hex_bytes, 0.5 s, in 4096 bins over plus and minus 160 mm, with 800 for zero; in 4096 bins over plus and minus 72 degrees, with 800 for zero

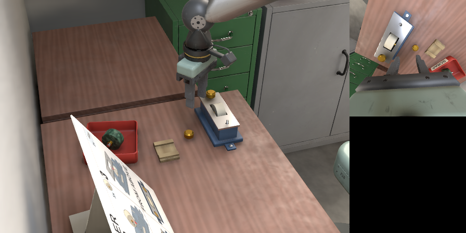R 53 668 935, 0 100 0, -56 0 -83, 44. Camera 774, 0 61 79, 100 0 0

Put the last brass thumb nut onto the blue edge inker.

80395F9427FF8031F998F
